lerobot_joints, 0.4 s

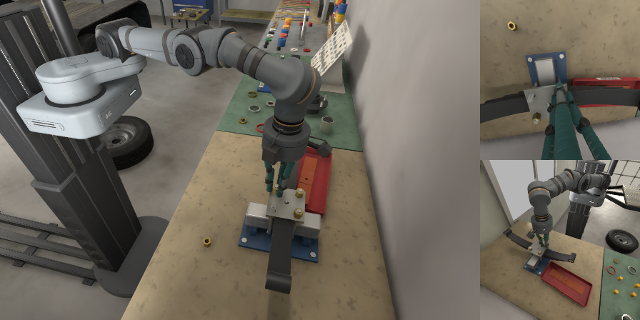R joints -50 73 75 25 -29 96 92, 641 -79 157, 0 0 -100, -59 81 1, 19. Torso joints 883. Base. Camera 633 -539 669, -14 72 -68, 98 21 2
{"j1.pos": -50.3, "j2.pos": 72.9, "j3.pos": 75.3, "j4.pos": 25.2, "j5.pos": -28.8, "j6.pos": 95.7, "j7.pos": 92.1, "grip.pos": 15, "t1.pos": 883.1, "forward.pos": 0.0, "left.pos": 0.0, "turn_left.pos": 0.0}

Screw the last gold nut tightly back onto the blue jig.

{"j1.pos": -50.2, "j2.pos": 72.8, "j3.pos": 74.7, "j4.pos": 25.5, "j5.pos": -28.9, "j6.pos": 96.0, "j7.pos": 91.5, "grip.pos": 23, "t1.pos": 883.2, "forward.pos": 0.0, "left.pos": 0.0, "turn_left.pos": 0.0}
